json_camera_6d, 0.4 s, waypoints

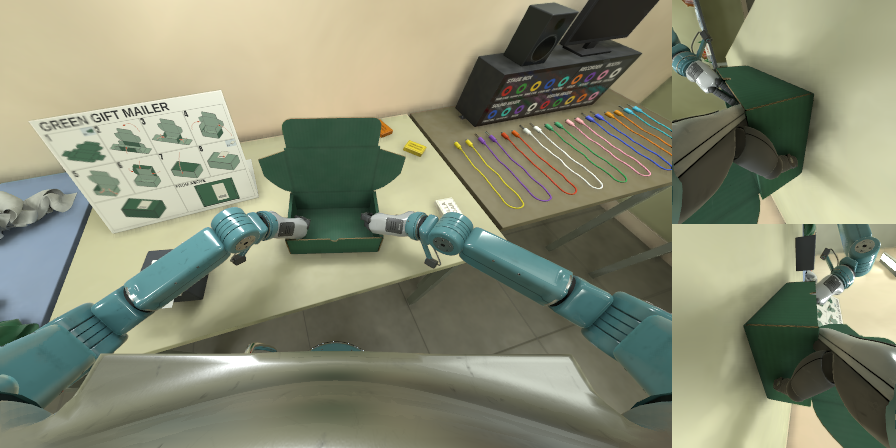R 113 -13 641, -8 -21 97, -99 -6 -10, 4, tips 12 40 123, 20 58 124, 5 60 124. L -122 -8 640, -14 -26 96, -97 -15 -19, 4, tips 14 -36 124, 16 -55 125, 5 -54 123. Base. Head 0 57. Camera 565, 0 -54 -84
{"right": {"position": [0.113, -0.013, 0.641], "rotation": [-0.082, 0.975, 0.205, -0.993, -0.063, -0.098], "gripper": 0.004, "thumb": [0.012, 0.040, 0.123], "index": [0.020, 0.058, 0.124], "middle": [0.005, 0.060, 0.124]}, "left": {"position": [-0.122, -0.008, 0.640], "rotation": [-0.195, 0.953, 0.230, -0.970, -0.154, -0.186], "gripper": 0.004, "thumb": [0.014, -0.036, 0.124], "index": [0.016, -0.055, 0.125], "middle": [0.005, -0.054, 0.123]}, "base": [0.000, 0.000, 0.000], "head": [0.001, 0.999]}

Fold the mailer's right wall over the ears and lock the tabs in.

{"right": {"position": [0.111, -0.007, 0.657], "rotation": [-0.062, 0.975, 0.212, -0.994, -0.041, -0.101], "gripper": 0.000, "thumb": [0.017, 0.059, 0.116], "index": [0.020, 0.048, 0.121], "middle": [0.004, 0.055, 0.122]}, "left": {"position": [-0.121, -0.007, 0.643], "rotation": [-0.196, 0.954, 0.227, -0.969, -0.154, -0.192], "gripper": 0.000, "thumb": [0.018, -0.064, 0.111], "index": [0.020, -0.036, 0.117], "middle": [0.005, -0.050, 0.121]}, "base": [0.000, 0.000, 0.000], "head": [0.001, 0.999]}
